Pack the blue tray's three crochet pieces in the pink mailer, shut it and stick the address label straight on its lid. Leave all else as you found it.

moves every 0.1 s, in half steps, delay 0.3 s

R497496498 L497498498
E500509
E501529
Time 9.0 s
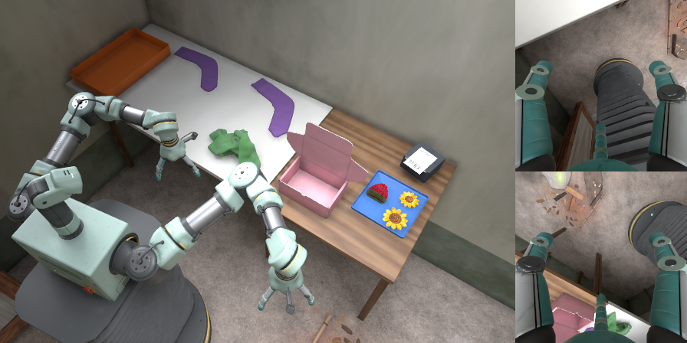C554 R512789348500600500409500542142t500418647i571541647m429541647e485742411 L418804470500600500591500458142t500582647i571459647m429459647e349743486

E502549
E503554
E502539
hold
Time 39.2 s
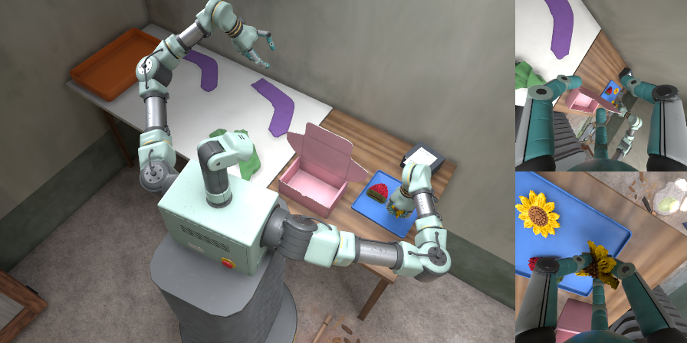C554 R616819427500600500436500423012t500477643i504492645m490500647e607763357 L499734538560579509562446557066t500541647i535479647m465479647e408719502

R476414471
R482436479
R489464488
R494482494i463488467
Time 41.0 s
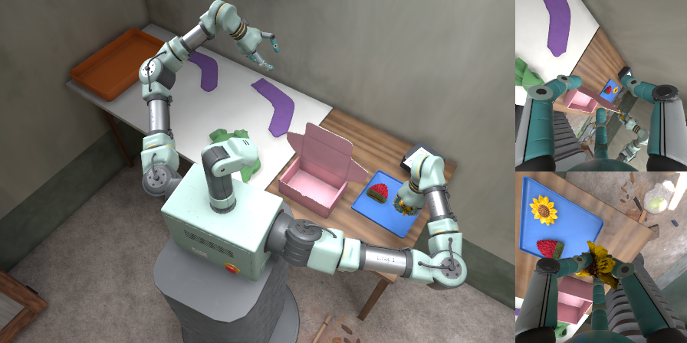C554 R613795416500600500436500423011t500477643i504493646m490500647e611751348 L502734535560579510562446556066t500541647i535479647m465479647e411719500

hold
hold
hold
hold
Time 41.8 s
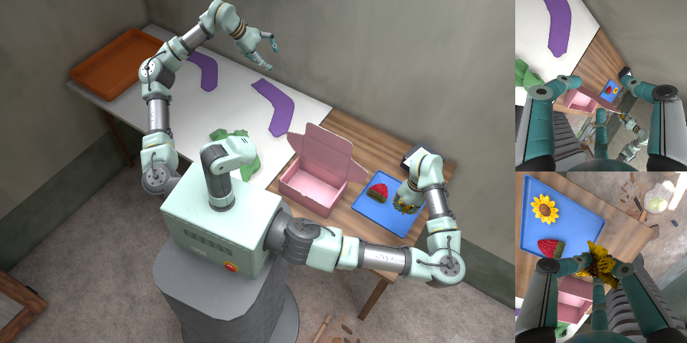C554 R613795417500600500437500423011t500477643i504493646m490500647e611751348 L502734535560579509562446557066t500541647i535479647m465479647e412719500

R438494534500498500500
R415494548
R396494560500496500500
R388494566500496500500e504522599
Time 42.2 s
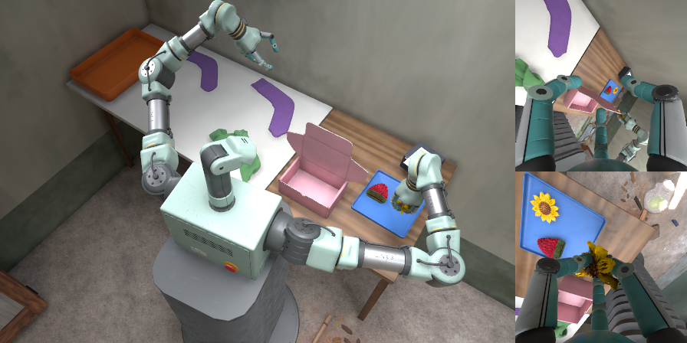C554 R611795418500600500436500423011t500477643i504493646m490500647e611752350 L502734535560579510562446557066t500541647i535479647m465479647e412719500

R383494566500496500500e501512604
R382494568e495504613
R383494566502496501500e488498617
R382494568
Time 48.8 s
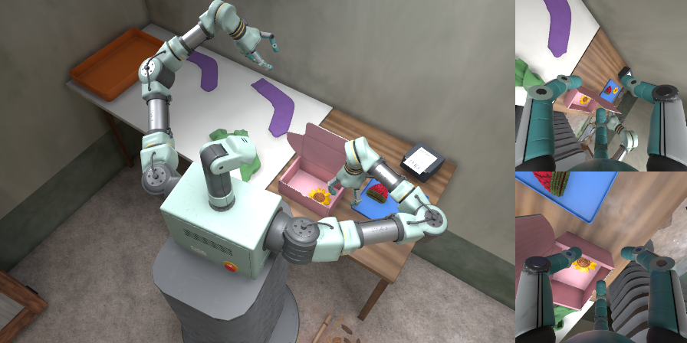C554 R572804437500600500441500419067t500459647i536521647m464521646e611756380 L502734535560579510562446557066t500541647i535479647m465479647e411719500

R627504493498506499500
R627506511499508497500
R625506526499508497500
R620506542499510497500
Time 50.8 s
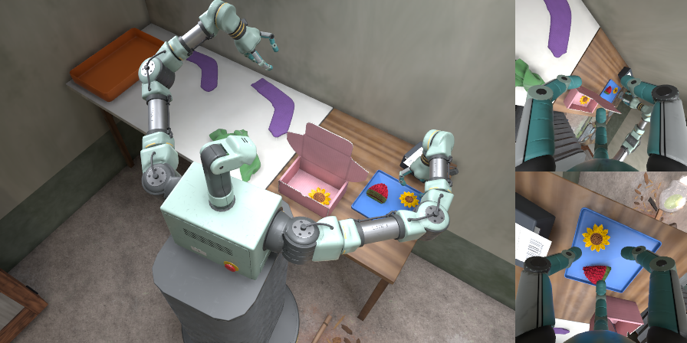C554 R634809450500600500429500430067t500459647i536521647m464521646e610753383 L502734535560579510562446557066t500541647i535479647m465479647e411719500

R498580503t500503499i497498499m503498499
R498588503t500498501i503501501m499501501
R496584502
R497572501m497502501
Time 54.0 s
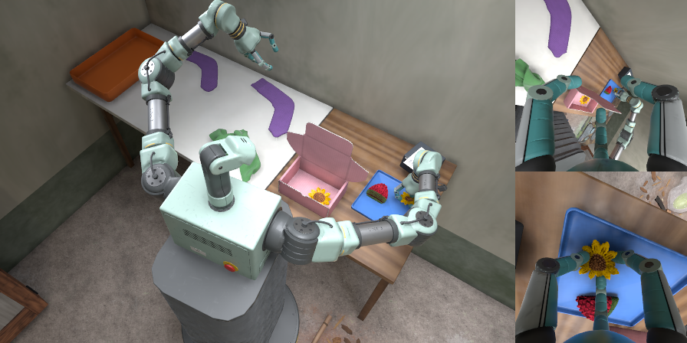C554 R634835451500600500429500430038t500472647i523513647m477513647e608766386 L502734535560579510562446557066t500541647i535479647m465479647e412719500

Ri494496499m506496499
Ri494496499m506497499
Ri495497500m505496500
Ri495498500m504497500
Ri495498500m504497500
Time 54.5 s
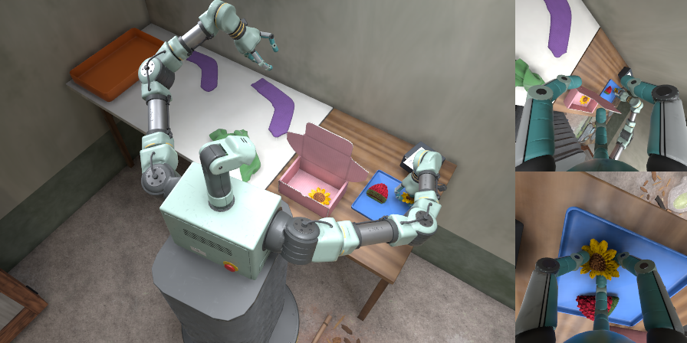C554 R634836452500600500429500430032t500472647i517510647m480512647e608766386 L502734535560579509562446557066t500541647i535479647m465479647e412719500

Ri495497500m505496500
Ri495497500
Ri495497500m505496500
Ri495497500m505496500
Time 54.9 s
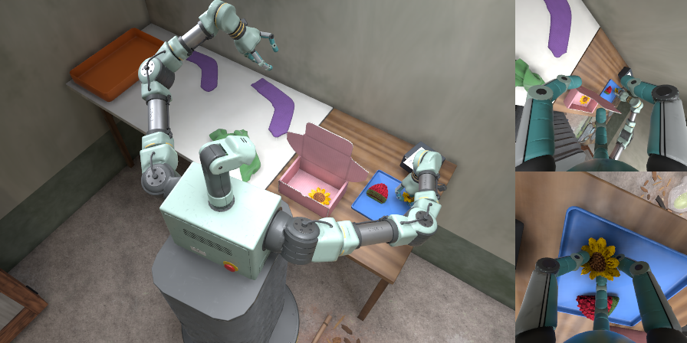C554 R634836452500600501429501430024t500472647i511507647m484510647e608766386 L502734535560579509562446557066t500541647i535479647m465479647e412719500

Ri495497500m505496500
Ri495497500m505496500
Ri495497500m505496500
Rm506496499
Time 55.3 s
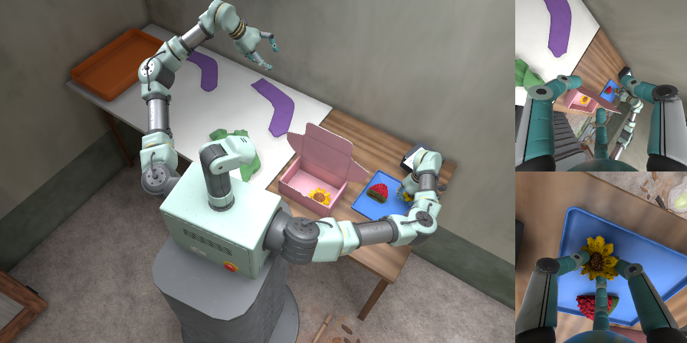C554 R634835452500600501429501430017t500472647i506504647m488507647e608766386 L502734535560579510562446557066t500541647i535479647m465479647e412719500

Rm507496499
Rm508496499
Rm508496498
Rt500507498i489495494m511494494
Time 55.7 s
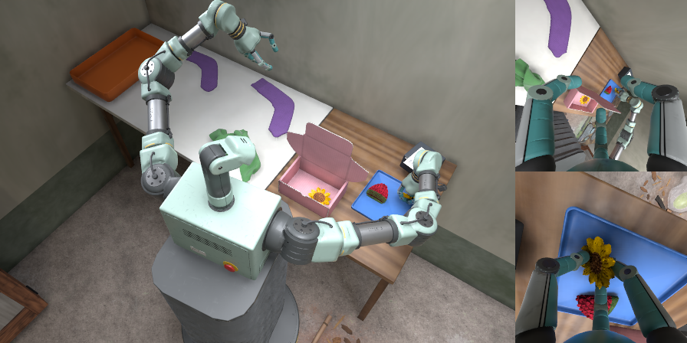C554 R634835451500600501428500430012t500472647i503501648m491504648e608766386 L502734535560579510562446557066t500541647i535479647m465479647e412719500

Rt500518493i475487481m524487482
Rt500527486i465482466m534481467
Rt500526486i463483463m537481464
hold
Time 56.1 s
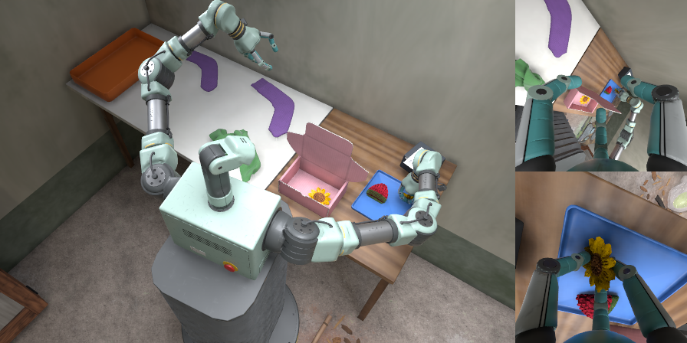C554 R634835451500600500429500430008t500475646i504500648m493502648e608766386 L502734535560579509562446557066t500541647i535479647m465479647e412719500

Rm536484466
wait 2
R499488497
R499472497
R497450498
R493430496
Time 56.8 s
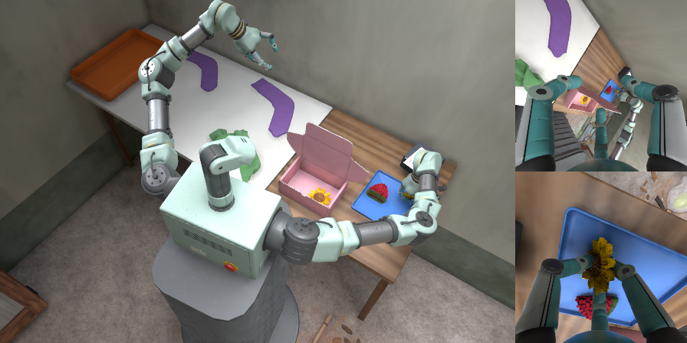C554 R634836451500600500429500430003t500481644i503497646m494499646e608766386 L502734535560579509562446557066t500541647i535479647m465479647e412719500

R487414487
R483402478
R477392469
R473386464
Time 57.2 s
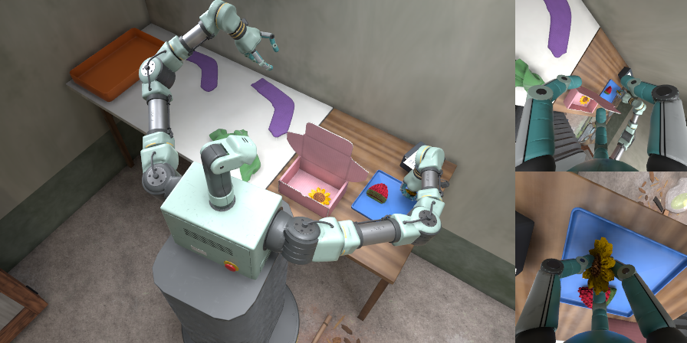C554 R634828451500600500429500430003t500481644i503497647m494499646e609763385 L502734536560579509562446557066t500541647i535479647m465479647e411719500

R470386462
R470392465
R476412471
R482436479
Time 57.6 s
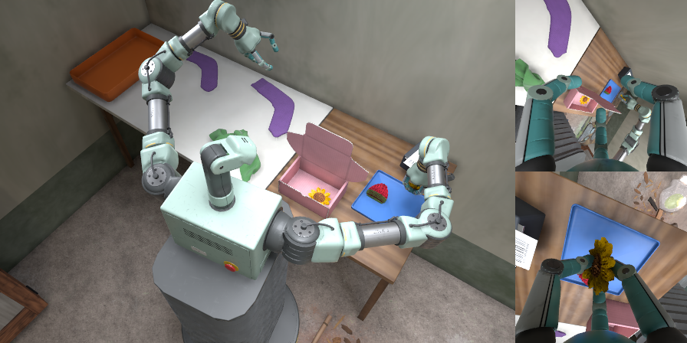C554 R631810446501600500429501430003t500481644i503497647m494499646e611754378 L502734535560579509562446557066t500541647i535479647m465479647e411719500

R489464488
R494482494
hold
hold
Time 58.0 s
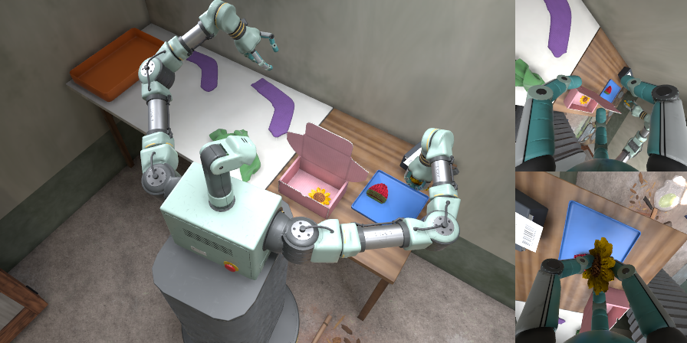C554 R627796441500600500429500430003t500481644i503497647m494499646e612747373 L502734535560579509562446557066t500541647i535479647m465479647e411719500

hold
R489490488500496500500
R476484473500492500500
R454476457500486500500
R431474445500484500500
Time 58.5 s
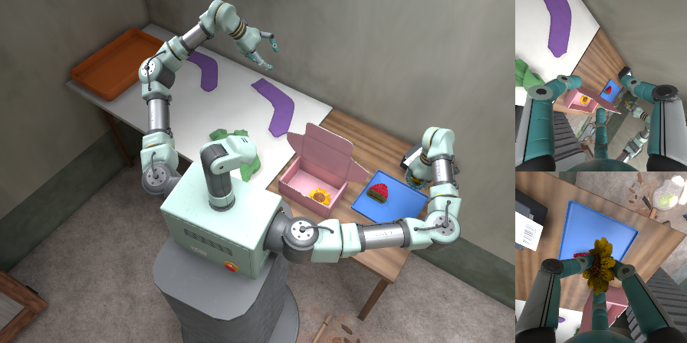C554 R627795441500600500429500430003t500481644i503497647m494499646e612746372 L502734535560579509562446557066t500541647i535479647m465479647e411719500

R406478446500484500500
R388488453500488500500
R375494466499490502500
R371498476499492502500
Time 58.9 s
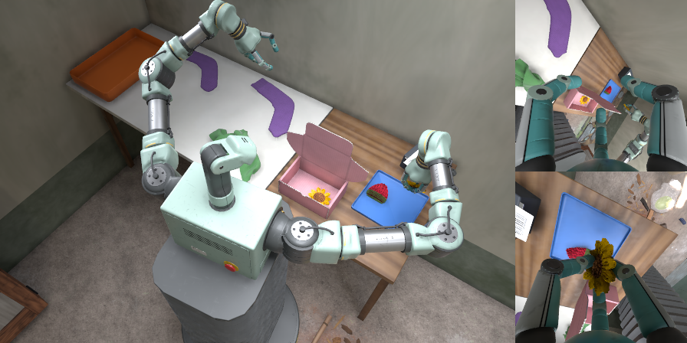C554 R621793435500600500434500425003t500481644i503497647m494499646e612745366 L502734535560579509562446557066t500541647i535479647m465479647e411719500

R369498491
R370500508501494503500
R374502532
R379502549
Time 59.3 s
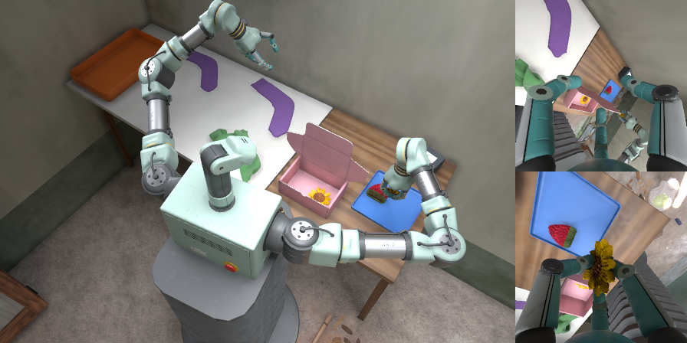C554 R601792428501600500439500421003t500481644i503497647m494499646e612746360 L502734535560579509562446557066t500541647i535479647m465479647e411719500

R386504565500498500500e487528626
R390504570e476532636
R391504576
R394504575
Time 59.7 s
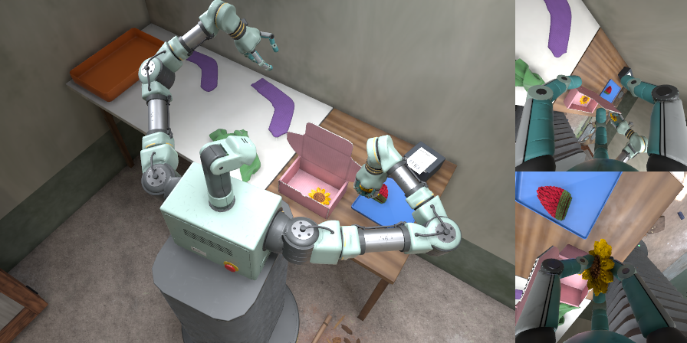C554 R580792432500600500441500419003t500481644i503497647m494499646e612748372 L502734535560579509562446557066t500541647i535479647m465479647e412719500

R398502573501498503500
R405502565
R424500554
R443500538
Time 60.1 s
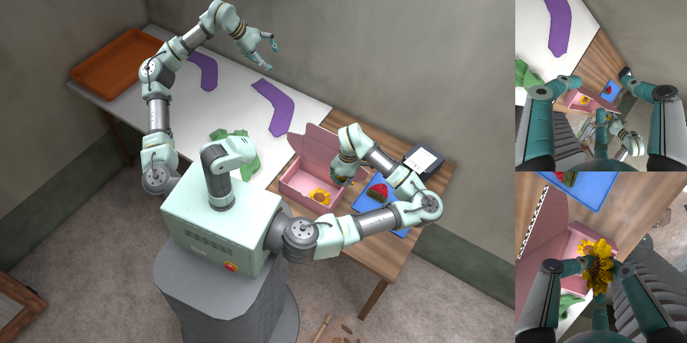C554 R562794445501600500441500419003t500481644i503497647m494499646e607751395 L502734536560579509562446557066t500541647i535479647m465479647e412719500

R468498520
hold
hold
hold
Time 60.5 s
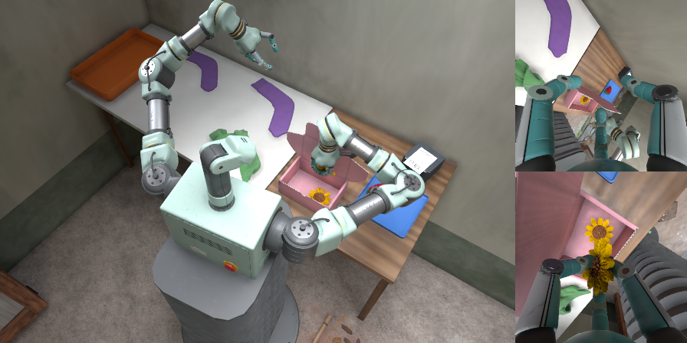C554 R548794455500600500442500419003t500481644i503497647m494499646e600753411 L502734536560579509562446557066t500541647i535479647m465479647e412719500

hold
hold
R498510499
R498526499
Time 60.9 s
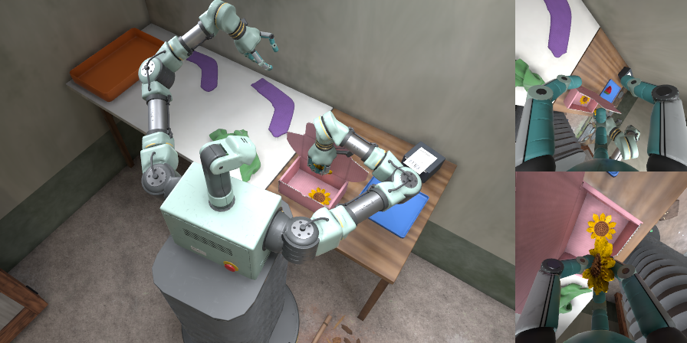C554 R547795456499600500442500419003t500481644i503497647m494499646e599753413 L502734535560579509562446557066t500541647i535479647m465479647e412719500

R497552498
R497572498
R497590498
R498598499501500498500
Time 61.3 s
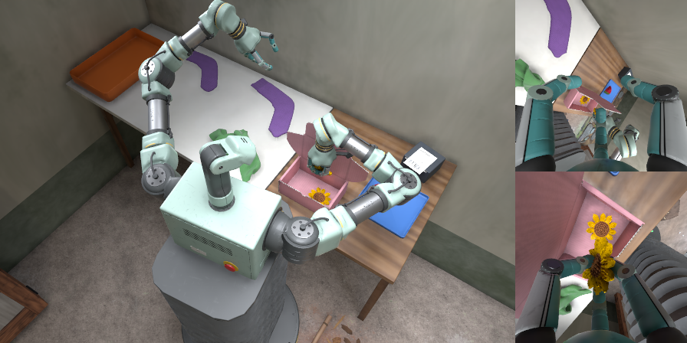C554 R547797456499600500442500418003t500481644i503497647m494499646e599754413 L502734536560579509562446557066t500541647i535479647m465479647e412719500

R499594497
R499580497
R497568498
R497558498e489550488
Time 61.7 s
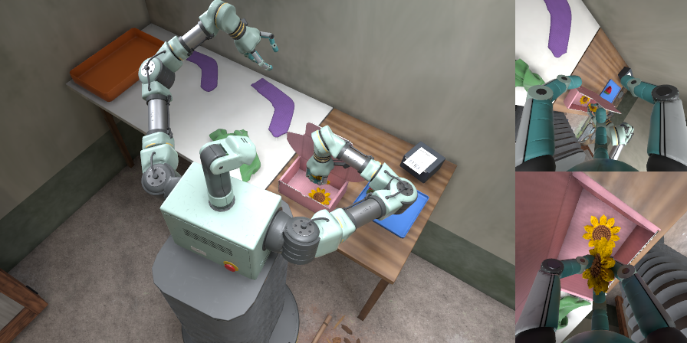C554 R546813456500600500442500419003t500481644i503497647m494499646e598764411 L502734535560579509562446557066t500541647i535479647m465479647e412719500

R497548498
R498538499
R498522499
R498510499
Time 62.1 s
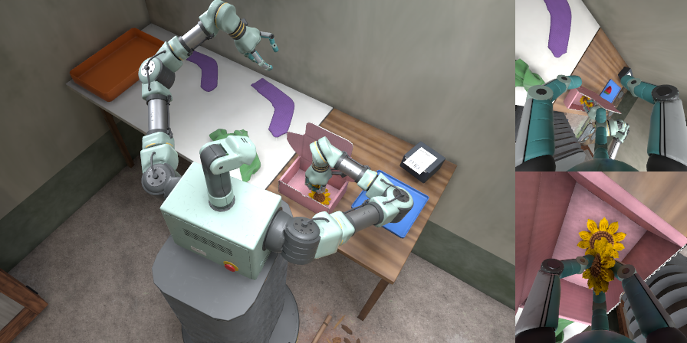C554 R546826456500600500442500419003t500481644i503497647m494499646e597772408 L502734535560579509562446557066t500541647i535479647m465479647e412719500

hold
hold
hold
Rt500521488i465484466m535484467
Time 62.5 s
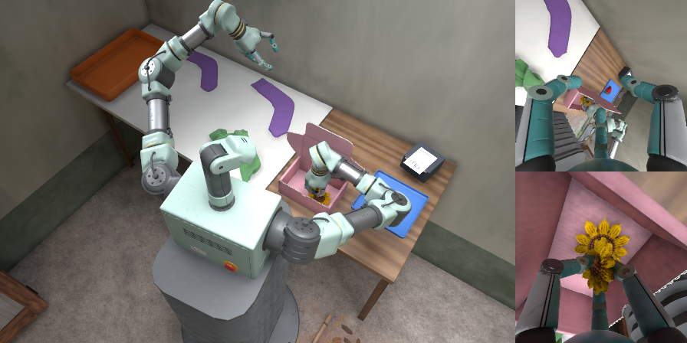C554 R547830456500600500442500419003t500481644i503497647m494499646e596776407 L502734535560579509562446557066t500541647i535479647m465479647e412719500

Rt500512493i478491480m523491480
Rt500493501i508508498m494507497
Rt500480502i526519500m477517500
Rt500478503i533523501m469522501
Ri528519501m475517502
Rt500494500i514510500m487508500
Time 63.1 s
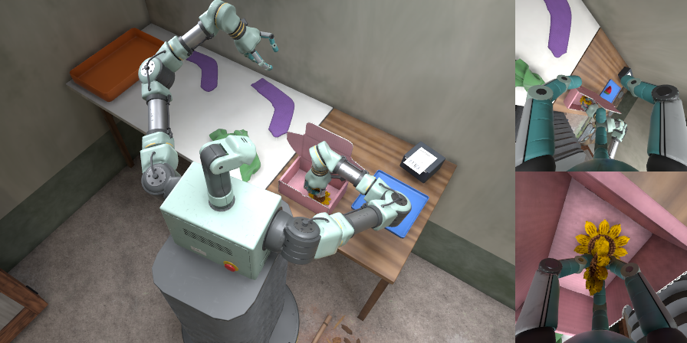C554 R547830456500600500442500419008t500477644i505499644m492502644e596776407 L502734535560579509562446557066t500541647i535479647m465479647e411719500

Ri504503500m496502500
Rt500501500
R498488499
R498480499
